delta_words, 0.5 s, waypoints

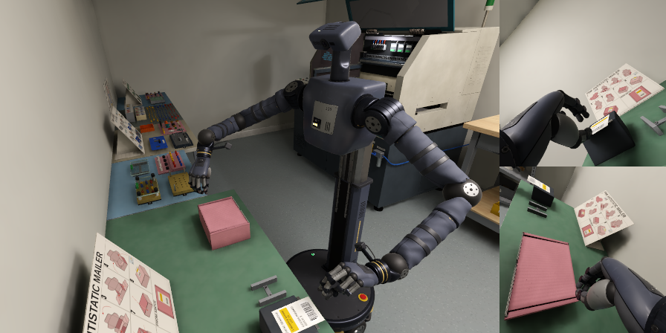R -214 603 987, -1 100 -5, -22 -5 -97, 0, tips 16 41 123, 21 54 125, 4 56 125, -12 57 121, -28 59 109. L 175 644 510, -79 51 -33, 47 86 20, 18, tips 15 -30 125, 23 -63 126, 6 -63 126, -10 -41 66, -22 -39 59. Base. Camera 1613, -2 45 89, 100 5 0

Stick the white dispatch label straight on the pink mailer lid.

R right 0 open 4t499496501i500502500m500501500r500499500l500501500 L left 14 down 22 near 10 tipaway 0 open 1t500500500i500499500m500499500r500500500l501500501 B500500500
